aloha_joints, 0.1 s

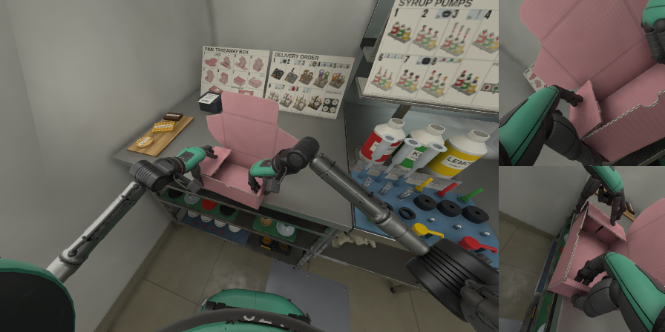R joints 42 26 -50 107 50 -76 -5, 432 17 54, -3 -6 -100, 47 88 -7, 16, tips 15 30 125, 24 62 126, 6 61 125, -10 40 65, -22 40 58. L joints 0 40 -8 124 25 -49 14, 490 215 72, 37 -8 -93, -89 27 -38, 95, tips 15 9 124, 23 -101 126, 6 -100 125, -10 -40 66, -21 -39 59. Torso joints 273. Base. Head 7 42. Camera 115 16 508, 68 9 -73, 12 -99 -1
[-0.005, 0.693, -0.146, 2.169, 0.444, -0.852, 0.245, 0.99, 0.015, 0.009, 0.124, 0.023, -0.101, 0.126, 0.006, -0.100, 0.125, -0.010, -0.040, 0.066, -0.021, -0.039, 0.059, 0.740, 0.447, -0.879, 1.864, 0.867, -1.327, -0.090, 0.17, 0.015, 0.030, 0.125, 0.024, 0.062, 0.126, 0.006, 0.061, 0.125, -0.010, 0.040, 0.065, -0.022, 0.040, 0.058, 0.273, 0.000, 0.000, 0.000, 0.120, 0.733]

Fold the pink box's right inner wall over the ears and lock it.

[0.036, 0.774, -0.171, 2.099, 0.624, -0.834, 0.151, 0.84, 0.015, 0.009, 0.124, 0.021, -0.091, 0.127, 0.008, -0.093, 0.126, -0.010, -0.040, 0.066, -0.021, -0.039, 0.059, 0.743, 0.439, -0.882, 1.841, 0.874, -1.325, -0.098, 0.16, 0.015, 0.031, 0.124, 0.024, 0.062, 0.126, 0.006, 0.061, 0.125, -0.010, 0.041, 0.069, -0.022, 0.040, 0.058, 0.273, 0.000, 0.000, 0.000, 0.120, 0.733]
